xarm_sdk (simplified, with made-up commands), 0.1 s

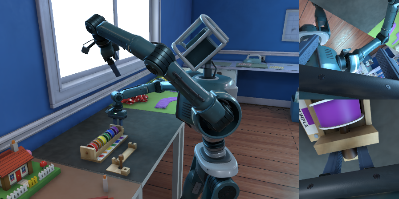R 467 -381 45, 1 0 -100, 90 -43 1, 27. L 431 -12 511, -31 -47 -83, 9 -88 46, 110. Base. Camera 356 1055 694, -6 -95 -31, -100 7 -1
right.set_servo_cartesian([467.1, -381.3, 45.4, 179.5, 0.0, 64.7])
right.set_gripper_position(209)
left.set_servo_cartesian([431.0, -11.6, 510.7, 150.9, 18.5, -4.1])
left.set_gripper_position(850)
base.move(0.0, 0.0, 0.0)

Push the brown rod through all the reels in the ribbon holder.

right.set_servo_cartesian([468.0, -379.5, 45.4, 179.6, -0.1, 64.7])
right.set_gripper_position(3)
left.set_servo_cartesian([430.7, -11.4, 510.7, 150.9, 18.5, -4.1])
base.move(-0.2, 0.0, 0.0)
